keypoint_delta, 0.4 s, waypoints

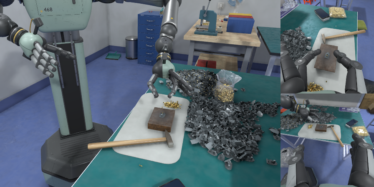R -265 249 692, 86 49 -16, -14 -7 -99, 126, tips 0 -75 145, 23 74 147, 0 74 147, -23 74 147. L 91 383 716, -6 58 -81, -99 7 12, 34, tips 0 27 145, 23 -102 129, 0 -25 147, -23 -102 129. Camera 501, 0 47 88, 100 -1 0

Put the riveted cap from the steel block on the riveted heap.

R500500500500500500500500500 L497542479501499499502503503t500500500i500499500m500500500r500499500
